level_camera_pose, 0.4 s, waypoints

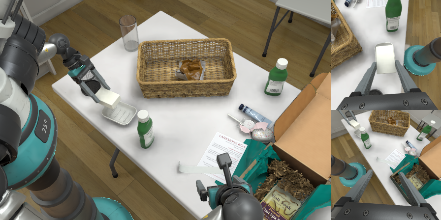R 93 754 334, -7 79 61, 99 0 11, 79. L -273 925 763, 49 83 -28, -49 0 -87, 53. Camera 1029, -4 80 59, 100 4 0
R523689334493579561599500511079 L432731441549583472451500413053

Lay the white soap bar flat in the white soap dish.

L430736441549583473451500413043
